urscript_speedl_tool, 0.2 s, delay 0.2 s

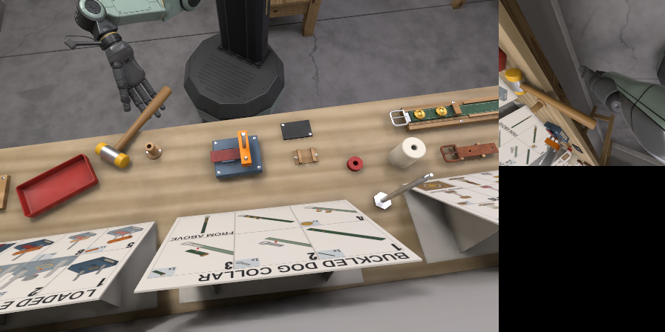R -309 698 476, 70 -11 -70, -1 99 -17, 30, tips 73 122 89, 34 166 122, 6 176 130, -23 172 118. Base. Camera 708, -1 94 34, 100 1 0

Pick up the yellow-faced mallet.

speedl(in_tool([0.000, 0.000, 0.000, 0.00, 0.00, 0.00]), a=5)
rq_move(255)
set_thumb([0.013, -0.014, 0.011])
set_index([-0.002, -0.105, -0.049])
set_middle([0.005, -0.166, -0.044])
set_ring([0.013, -0.229, -0.020])
set_base([0.000, 0.000, 0.00])
